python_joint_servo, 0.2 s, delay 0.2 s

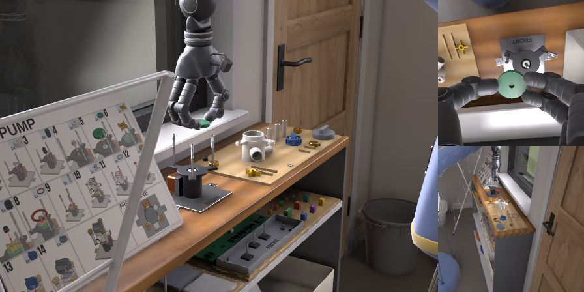R joints 124 4 -107 102 -69 30 106, 645 170 1021, 0 -1 -100, 13 99 -1, 34, tips 0 -29 159, 15 27 160, -15 28 160. Torso joints 579. Camera -175 1274 1427, 54 -78 -32, -82 -57 0
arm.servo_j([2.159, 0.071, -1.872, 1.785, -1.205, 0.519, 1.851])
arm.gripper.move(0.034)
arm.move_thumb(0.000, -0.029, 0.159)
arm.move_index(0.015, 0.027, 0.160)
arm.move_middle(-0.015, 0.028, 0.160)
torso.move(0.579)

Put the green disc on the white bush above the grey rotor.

arm.servo_j([2.105, 0.018, -1.873, 1.761, -1.183, 0.467, 1.893])
arm.gripper.move(0.019)
arm.move_thumb(0.000, -0.025, 0.158)
arm.move_index(0.015, 0.024, 0.159)
arm.move_middle(-0.015, 0.024, 0.159)
